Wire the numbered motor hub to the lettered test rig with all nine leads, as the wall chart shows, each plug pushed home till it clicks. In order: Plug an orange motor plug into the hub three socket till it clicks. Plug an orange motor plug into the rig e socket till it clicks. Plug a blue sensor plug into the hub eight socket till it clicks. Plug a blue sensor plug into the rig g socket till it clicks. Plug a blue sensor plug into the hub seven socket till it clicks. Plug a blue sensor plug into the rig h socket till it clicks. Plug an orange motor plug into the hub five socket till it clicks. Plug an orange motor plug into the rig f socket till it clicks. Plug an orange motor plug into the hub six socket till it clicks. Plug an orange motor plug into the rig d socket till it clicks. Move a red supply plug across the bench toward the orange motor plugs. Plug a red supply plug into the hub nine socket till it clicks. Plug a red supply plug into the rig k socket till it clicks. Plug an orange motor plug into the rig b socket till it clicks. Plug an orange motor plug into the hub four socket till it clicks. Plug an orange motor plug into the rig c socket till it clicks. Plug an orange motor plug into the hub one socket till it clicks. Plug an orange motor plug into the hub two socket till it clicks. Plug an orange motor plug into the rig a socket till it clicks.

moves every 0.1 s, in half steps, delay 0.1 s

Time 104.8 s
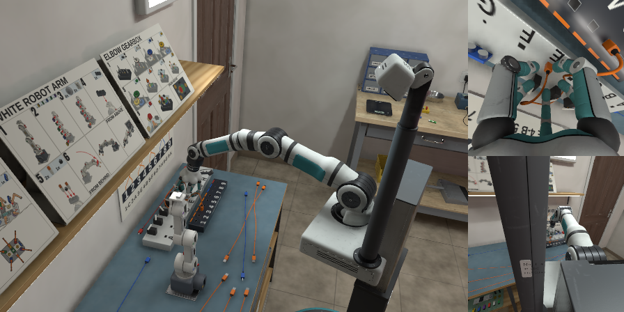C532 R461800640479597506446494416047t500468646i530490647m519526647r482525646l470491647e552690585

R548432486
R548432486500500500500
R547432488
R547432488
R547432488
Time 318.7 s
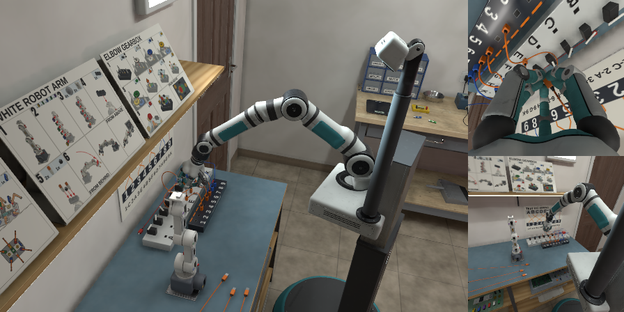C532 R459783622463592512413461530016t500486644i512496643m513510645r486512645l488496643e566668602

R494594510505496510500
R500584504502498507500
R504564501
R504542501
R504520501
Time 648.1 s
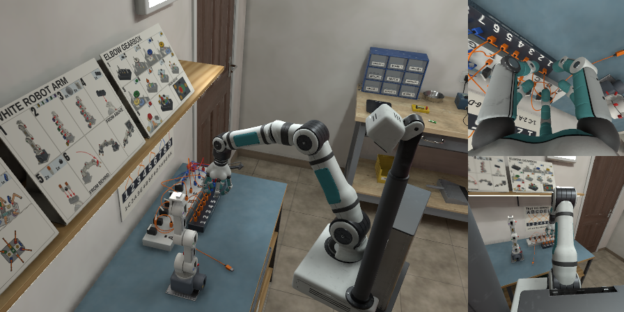C532 R495774607491600503444497417048t500468647i530490647m519527647r481526647l469490647e576671550

R505506487497504497500
R506518472494506493500
R512528453490508487500
R518530438485512483500
R521534424485514479500
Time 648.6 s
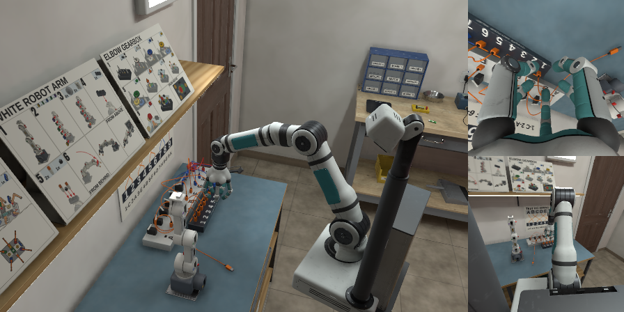C532 R497780597500600495438496422048t500468647i530490647m519527647r481526647l469490647e573672549

R522538416484516475500
R521538412484516475500
R519536411484516475500
R521538412485516473500
R521540414485516473500
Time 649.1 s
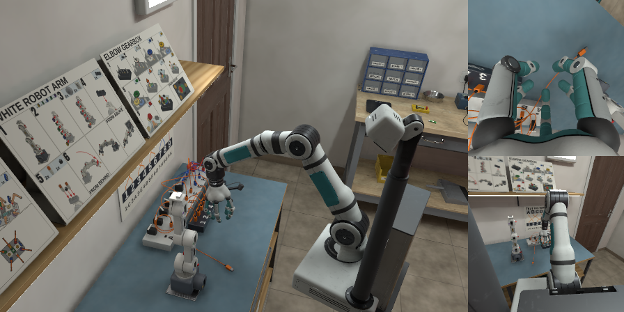C532 R502789575519596481428501431048t500468647i530490647m519527647r481526647l469490647e566676546

R521540414484516475500
R522542416484516475500
R522548421485516473500
R523552425487516473500
R524554438488514476500
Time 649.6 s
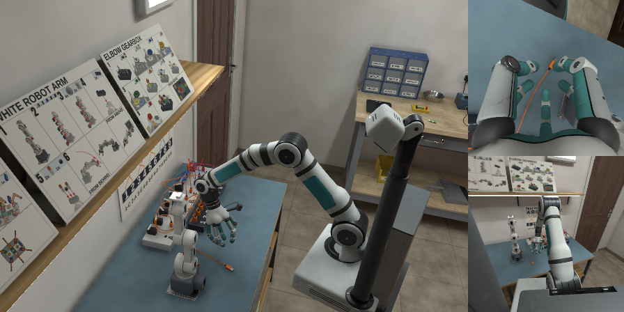C532 R508802552539585465420513442048t500468647i530490647m519527647r481526647l469490647e556684544

R524552456490510481500
R516544474494504489500
R511532487496502494500
R508516497497500497500
hold
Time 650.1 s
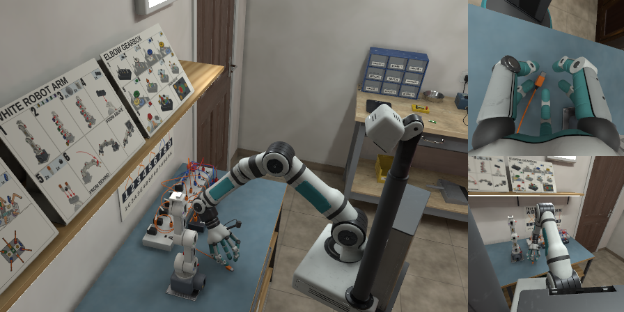C532 R512813543548577457419520446048t500468647i530490647m519527647r481526647l469490647e549692545

R502498501500500500500
hold
R503500499
R502510494496502499500
R502520490495502496500
R503522493
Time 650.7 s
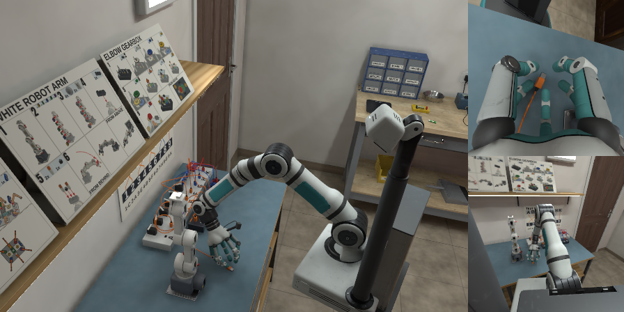C532 R513815542548575455418520446048t500468647i530490647m519526647r481526647l469490647e547694545

R503518497t500502500i498501500m499498500r502499500l502501500
R502512501t500505500i495502500m497495500r504496500l506502500
R499508504t500509500i492503500m495492500r506493500l509503500
R499504504t500511500i489503500m494491500r506491500l511503500
R501502503t500511500i488504500m493490500r507490500l511503500
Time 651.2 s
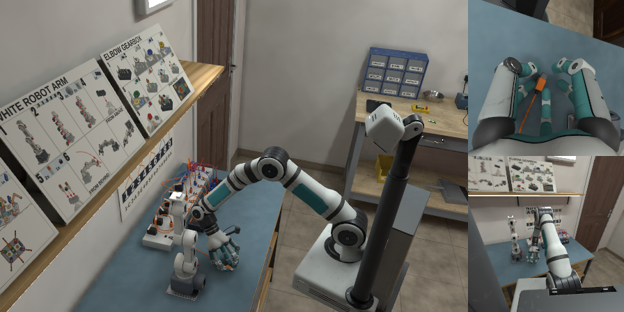C532 R512819541549575455419521446036t500474647i525492647m515521647r485521647l476492647e546697546

R499502502t500505500i496501499m497496499r502496499l502501499
R499502504t500501498i497501497m498497497r502496496l504503496
R499502504t500500497i498501496m498497496r501495495l505504495
R499500504
R500500504t500500499
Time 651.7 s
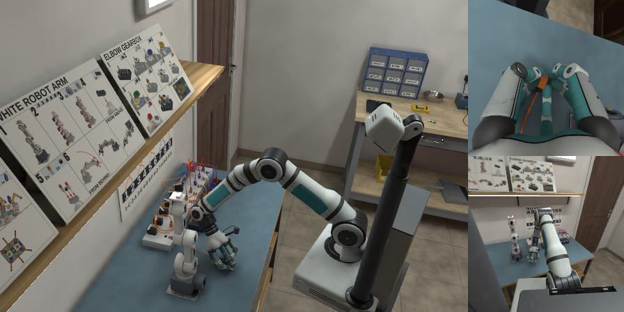C532 R511820542549575455419521446021t500482645i516495644m510514644r490518645l482492645e545698546

R501502503
R499502502
R499502502
R501500503
R502496501r499496499
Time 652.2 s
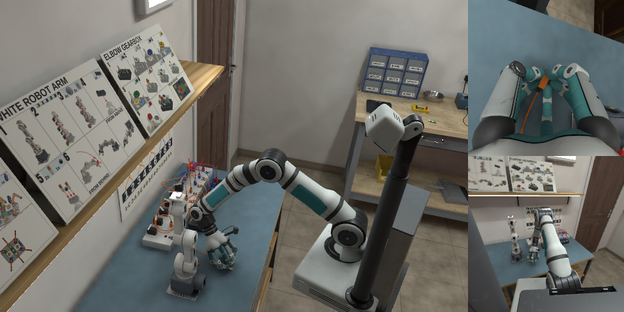C532 R511821543549575455419521446019t500482644i515495643m509513643r492517644l484491644e545699547

R501482503503500503500
R499466502508500507500
R496456505510500513500
R493454506513500516500
R495462507512500513500
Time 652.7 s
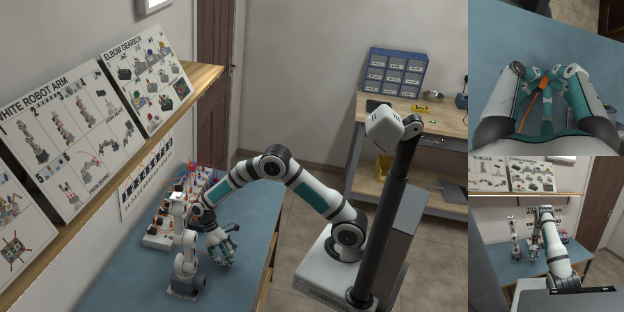C532 R510814544544580460417518447019t500482644i515495643m509513643r492517644l484491644e551689544

R496474505507500509500
R499488504505500504500
hold
R502498501
hold
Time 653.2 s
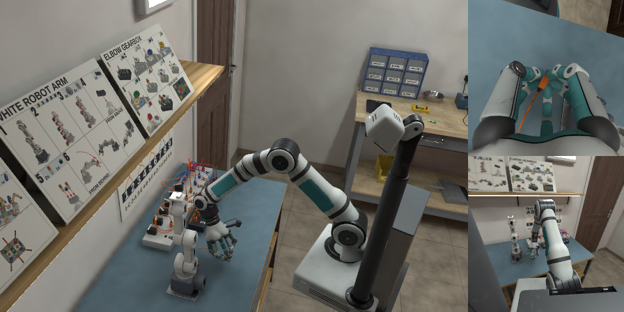C532 R508810545539585464416517448019t500482644i515495643m509513643r492517644l484491644e553686542

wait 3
R499492502500498504500t500501499i499500499m499499499r500494498l503505498
R498484506503496508500t500502500i497501499m499498499r501493498l504505498
R495476509506496513500t500502500
R492470510509494516500t500501500m499499499l504505497
R489462513511490521500m499499499
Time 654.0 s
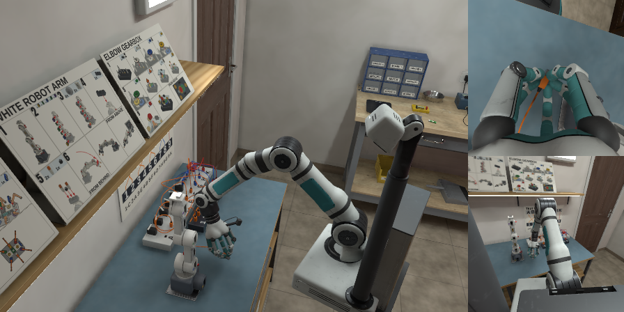C532 R507807546534589468416512446016t500483644i513496642m508511642r493517644l484491644e558681541

R486458514514488525500
R481456516515488527500
R478454519516488530500
R475454520516488532500
R471456519516486532500
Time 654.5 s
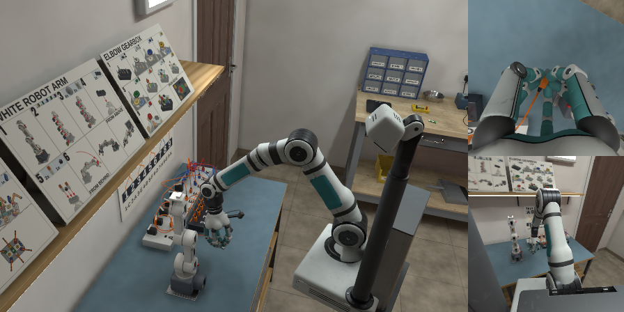C532 R500794551510598485422498437016t500483644i512496642m508511642r493517644l485491643e570670535

R467460519516486530500
R464460520518486531500
R460462521517486532500
R456462519516486532500
R447464520516488530500
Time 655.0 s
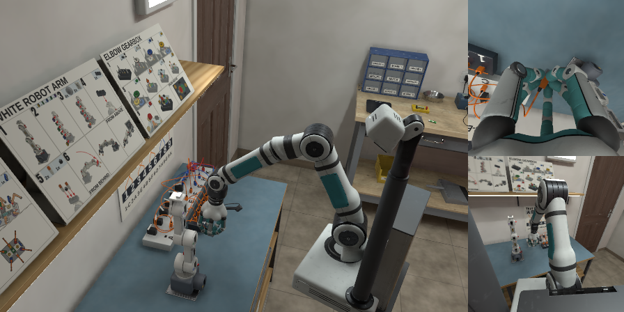C532 R489785557485599499432488427016t500483644i512496642m508511642r493517644l485491643e579664532

R436468520518488531500
R423474522518486531500
R411482524517488528500
R403500523513490522500
R403520518510492519500
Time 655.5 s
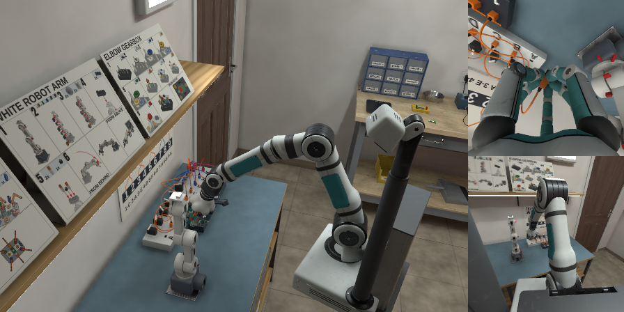C532 R464779563458590511446485417016t500483644i512496642m508511642r493517644l485491643e573667533

R407542518508496514500
R417558515505498510500
R435570513502498507500
R453574512
R472570511501500503500
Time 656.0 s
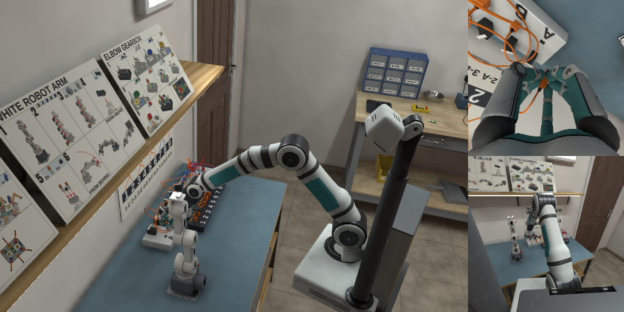C532 R444793567451586513450484415016t500483644i512496642m508511642r493517644l485491643e555682537

R486562508
R496546505
R501530503
R504514501
hold
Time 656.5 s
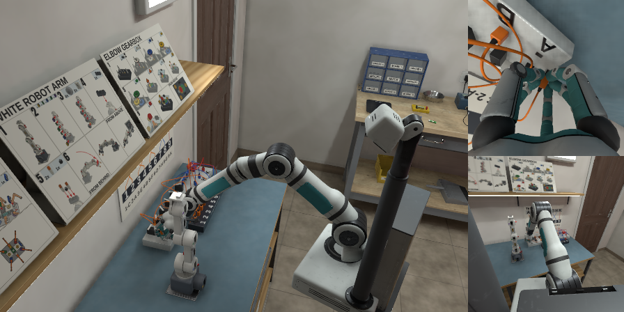C532 R441806569450586513450484415016t500483644i512496642m508511642r493517644l485491643e549689539

R504498501
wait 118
R502500501
R504502501
R507504505500498500500
R508506507
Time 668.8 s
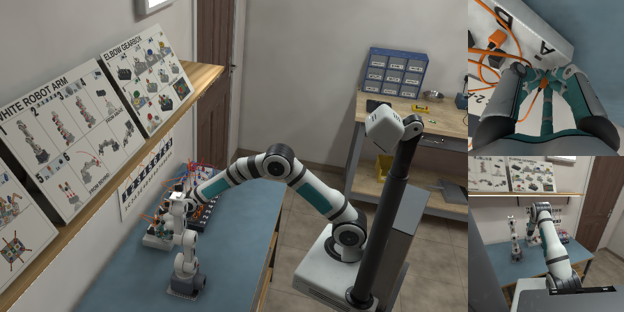C532 R441807569450586513450484415016t500483644i512496642m508511642r493517644l485491643e549689539

R509504510
R510502513
R511498515t500502500i498500500m499498500r500492498l505506498
R513498516
R511496517r500492497
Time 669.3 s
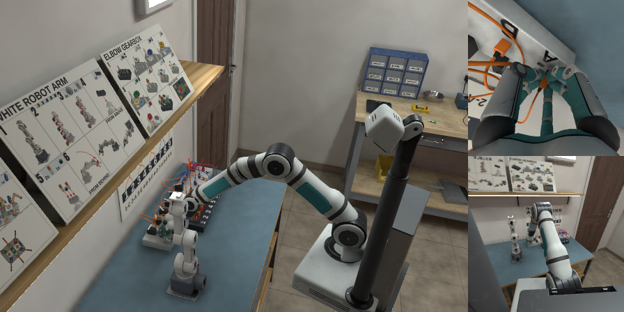C532 R443808572450586513451484414015t500484644i512496642m507510642r493516644l485491644e550689541

R509496516t500502499i498501499m499498499r501492496l506506497
R509496514m499498499r501491497l506507497
R508496512i498501499
R505496508
hold
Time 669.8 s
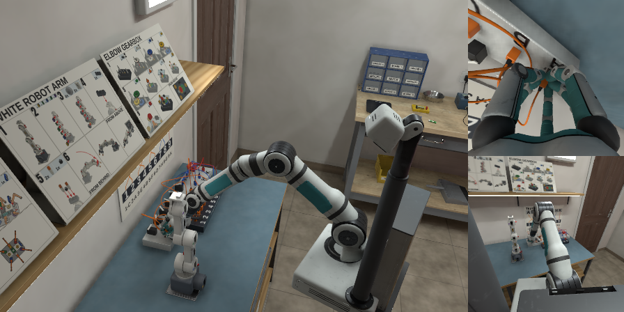C532 R445808576450586513451484414012t500486643i511496642m507509642r495516645l487491644e551689542

R499498502t500502500
R496500500m499498500
R494502498
R494502498t500502499i498501499m498498499
R496502499i497502499r501490496l506507497
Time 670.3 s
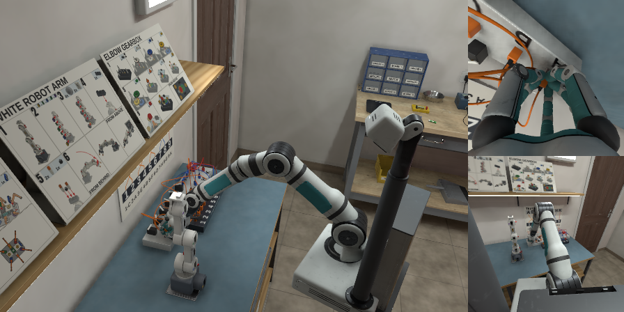C532 R443809576450586513451484414012t500486644i511496642m506509643r495516645l487491644e550690542

R496502500t500502499m498498499
R496502500
R498502499t500502499
R500502500l507507496
R501504503
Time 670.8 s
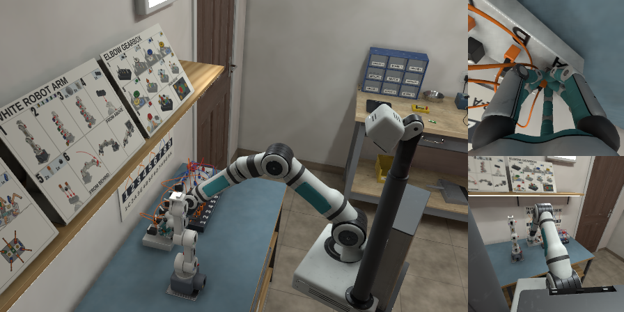C532 R442809575450586513451484414011t500486644i510496643m506509642r495516645l487491645e549691542

R503506503
R505506504
R506508502
R506508500499500497500m499497499
R509506499497500492500
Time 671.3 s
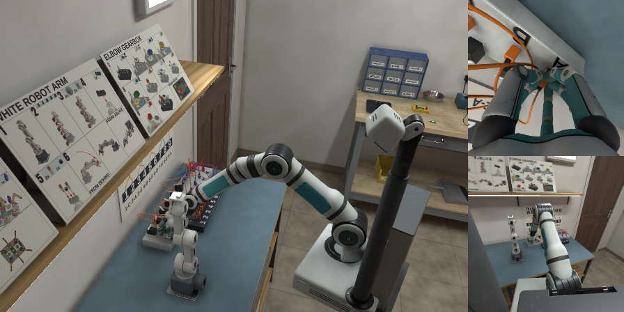C532 R442810576450586513451484414011t500487644i510496643m506509643r494516645l486491645e549691543

R511502500495500485500
R511500500494500476500
R509500499494500472500t500502499
R509498499494500472500
R508500501494500472500
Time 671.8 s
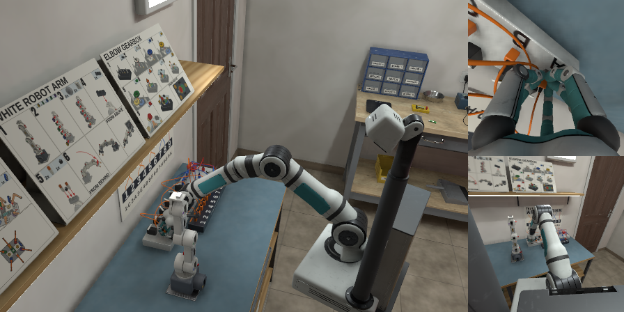C532 R444809575465593509449489415011t500487644i510496643m506508643r495516645l487491645e546695543

R506500502494494472500
R506502502493490474500
R506502502494490476500
R506502500495496481500t500502499
R507502498496506488500
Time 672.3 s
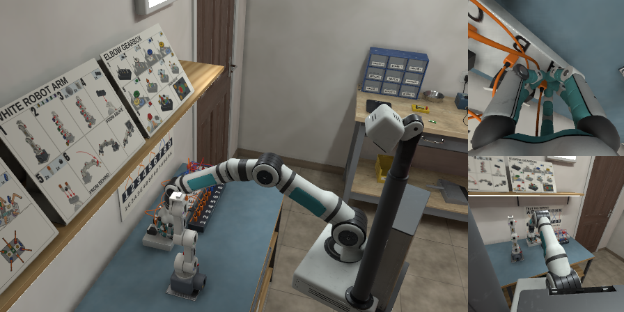C532 R445809575488599502452496412011t500487644i510496643m506508643r495516645l487491645e541705545

R507502498500516496500
R505502498501520498500
R505502498500516500500
R504502500500502500500
R502502501500488500500
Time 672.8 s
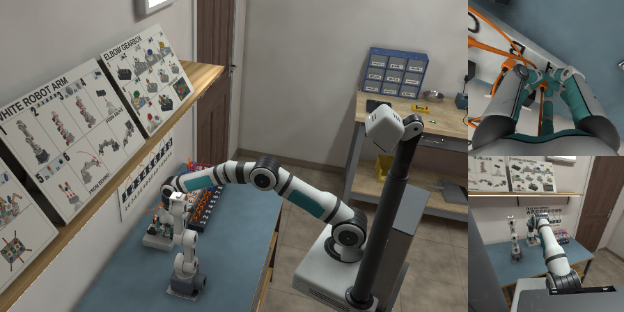C532 R446810575491600503442497419011t500487644i510496643m506508643r495516645l487491645e540706545

hold
R504502501498496499500
hold
hold
hold
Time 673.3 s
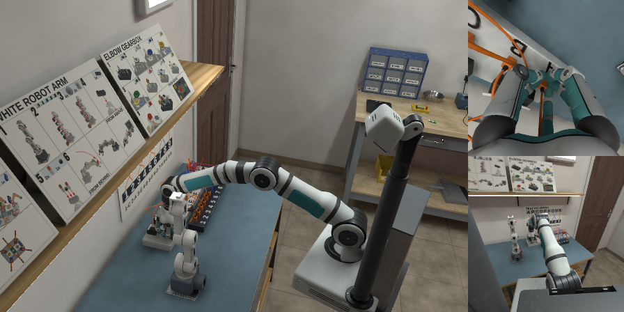C532 R445810575491600502447497415011t500487644i510496643m506508643r495516645l487491645e540706545

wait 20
R502498501
hold
hold
hold
Rr502491496l507506496
Rt500501500i499501500m500499500r501492497l505505497
R504500500t500498501i503500501m502503501r499496499l501504499
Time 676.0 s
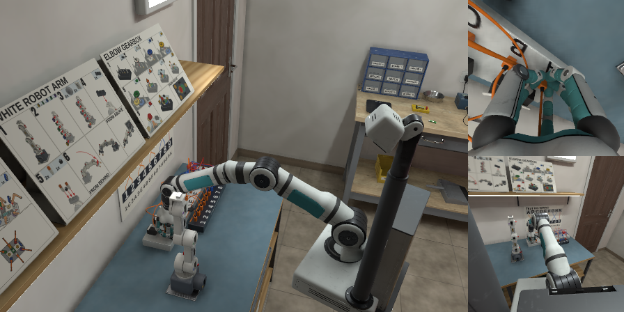C532 R445810575491600502447497415011t500487644i510496643m506508643r495516645l487491645e540707545

Rt500494502i508498503m505507503r496501501l495502501
R504500500t500493502i509498503m506508503r495502501l494501501
Rm504506503r494501502l494502502
Rr494500501l494503501
R504498500t500497501i504498501m502503501r493501501l493503501
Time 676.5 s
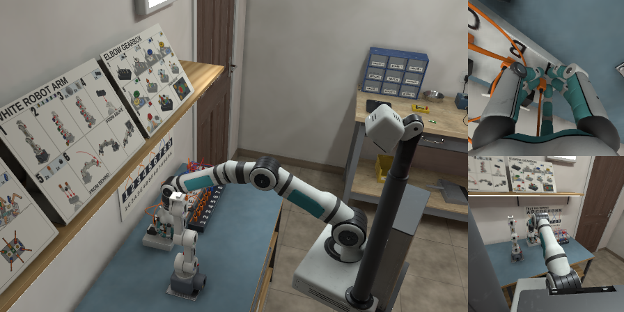C532 R446810575491600502447497415025t500480646i519494646m512516647r490519647l481491647e540706545

R506498500t500499500i502499500m501501500r494499500l495503500
R509498499t500496500i504498500m503504500r493501500l493502500
R509498499t500499500i501500500m501501500r495499500l496502500
Rt500496500i504499500m503503500r495502499l494501500
R504496500t500495500i505499500m503504500r495504499l494500500
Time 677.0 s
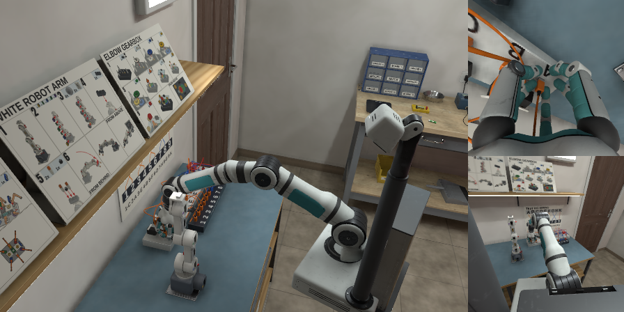C532 R447810575492600502447497415033t500477646i522493646m514519647r483520647l474493647e541705545

Rl494499500
Rl498498500
R504498501r502500500l502498500
Rr504499500l504499500
R495494502
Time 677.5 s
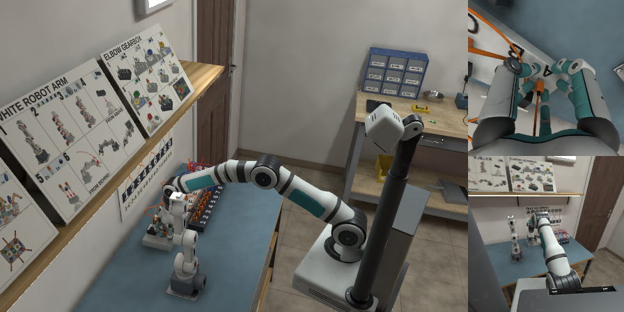C532 R447810575491600502447497415042t500472646i527492646m517523647r481524646l471491647e541705545

R483490504500502500500
R476490506
R476492506500502500500
R483492504
hold
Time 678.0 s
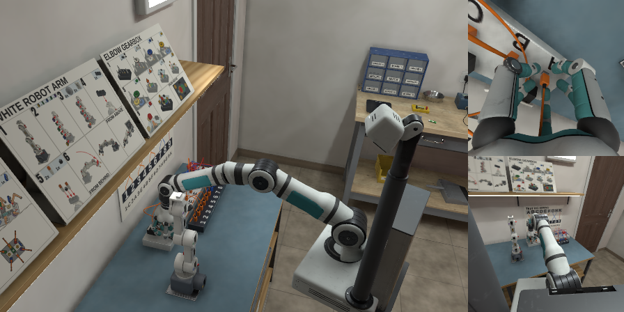C532 R441808576492600502445497416040t500472646i527492646m517523647r483523646l472492647e538711545

hold
Rm499499500l501500500
Rt500503501i497501501m497496500r502498501l505501500
Rt500504501i496501501r502497501
Rt500505500i496501500m497496500r503496500l505501500
Rt500506500i494502500m497496500r503495500l506502500
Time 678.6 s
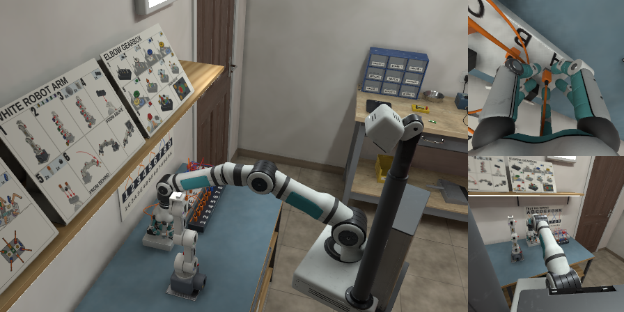C532 R441808576492600502446497416035t500475647i525492647m514520647r484521647l476492647e538711545

Rt500506500i494502500m497496500r504495500l505502500
Rt500506500m497495500r503496500l506502500
Rt500506500i494502500m497495500r504495500l506502500
Rt500506500i494502500m497495500r504495500l506502500
Rt500506499i494502499m496495499r504495499l506502499
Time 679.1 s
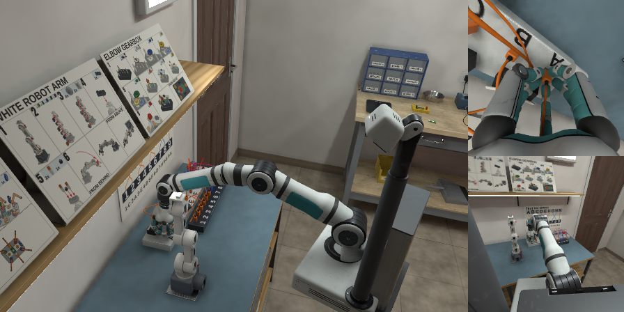C532 R441808576492600502446497416017t500484647i516495647m510513647r490514647l485495647e538711545

Rt500506499i493502499m496495499r504495499l506502499
Rt500501499i494502499m499499499r504495499l506502499
Rt500504498i496501498m497496497r502497498l504501498
Rt500515491i480506487m487482487r512484488l520506487
Rt500525484i468510474m480472475r519474475l532510474
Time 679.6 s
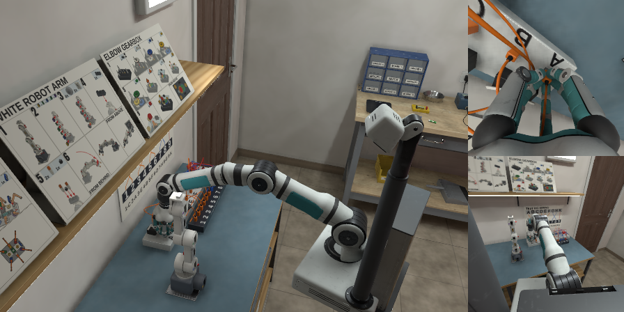C532 R441808576492600502446497416012t500486647i513496648m509512647r492511647l488496648e538711545

Rt500529479i463512467m477468467r522470468l537511467
hold
Rr521472470
R504496500
hold
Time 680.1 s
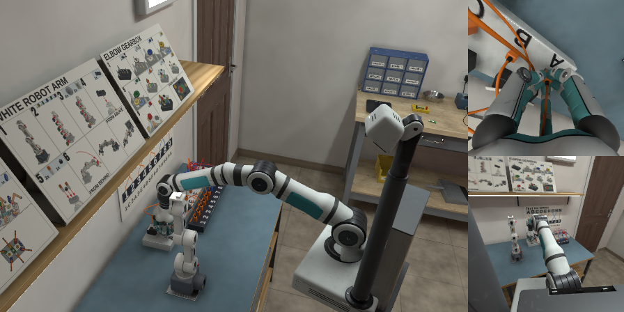C532 R442809576492600502446497416008t500488646i512496647m507511646r494509645l490498646e538711545

hold
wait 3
R502498501
hold
hold
hold
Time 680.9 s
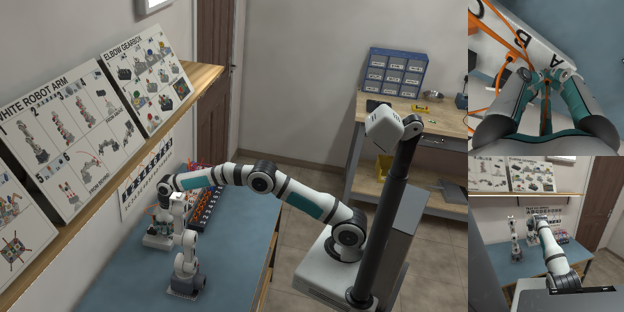C532 R442809576492600502446497416008t500488646i512496647m507511646r494509645l490498646e538711545

hold
R503500499
R504504500
R504508500
R507510498
R507514498
R507516498
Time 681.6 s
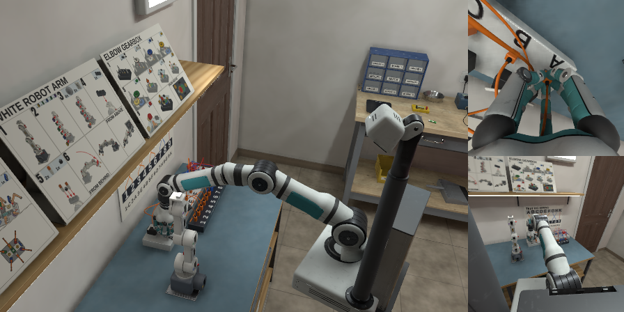C532 R442809576491600502446497416008t500488646i512497647m507511646r494509645l490498646e538710545

R507520498
R509522499
R509522499
R510520497
hold
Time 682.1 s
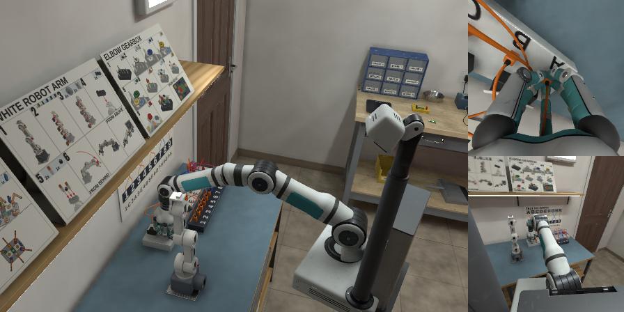C532 R442810576491600502446497416008t500488646i512497647m507511646r494508645l490498646e538711545

hold
hold
R505508498t500526481i465511470m479470470r520473472l533510471
R503500499500500500500t500515489i477507482m486480482r513483484l521506483
R503498499t500497497i499500495m500498496r500501497l499499496
R504498500t500487500i512496500m507509500r492512501l486495501
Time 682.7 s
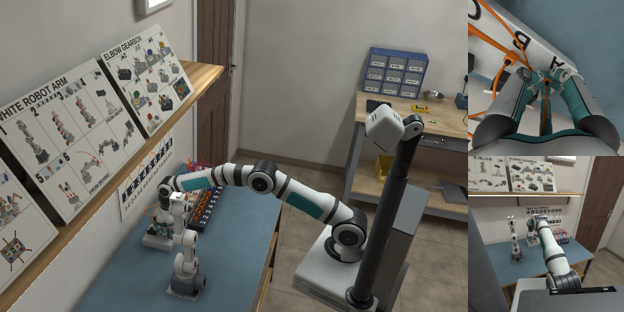C532 R442810576491600502446497416008t500487646i512496647m507511646r493509645l490497646e538710545

Rt500486501i513496500m509511501r491514502l485494501
R504494501t500487502i514496502m509512502r491515503l484494502
R504494501t500495501i506498501m504505501r496506501l493498501
Rt500499500r499501500l499500500
R502494501t500502500i499500500m499499500l502501500
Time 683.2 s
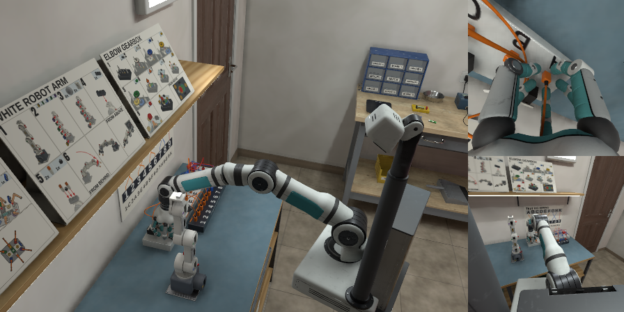C532 R442810576491600502446497416039t500472647i526492646m516522646r484523647l473491646e539710545

R502492501
R502486501
R503480499t500498500i502499500m501502500r499501500l498499500
R503472499t500494500i505498500m503505500r497504500l494498500
R506464500
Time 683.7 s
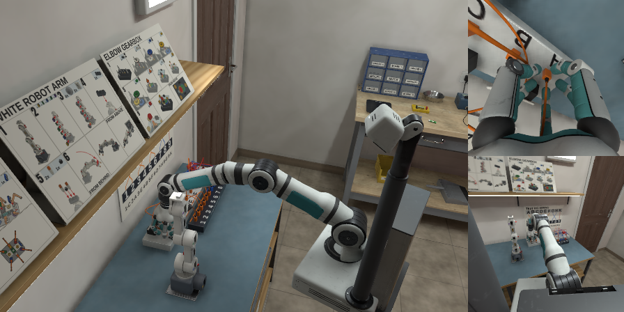C532 R442806576490600502446497416040t500472647i527491646m516523646r484523646l474491646e539708545

R523450496
R540436490
R548428486m501500500
R548430486
R547432488
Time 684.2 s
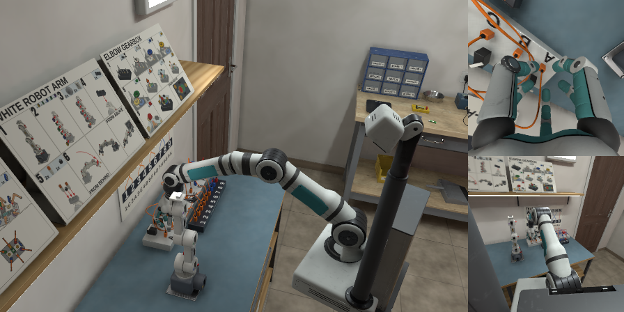C532 R451790573490599502446497416047t500468647i530490646m519526646r481526646l469490646e549691542

R546432488
R547432488
R547430488
R547430488
R548432486
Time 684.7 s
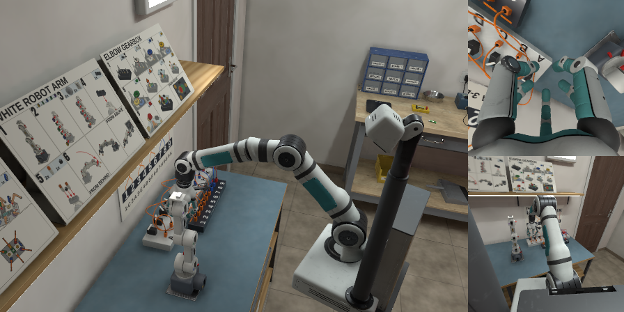C532 R463771570490599502446497416047t500468647i530490646m519526646r481526646l469490646e562676538

R554440489
R561450492t500498500i502500500m501502500r499502500l498499500
R571456495t500494500i505499500m503505500r497505500l495498500
R575458495i506498500r496505500l495498500
R579464496
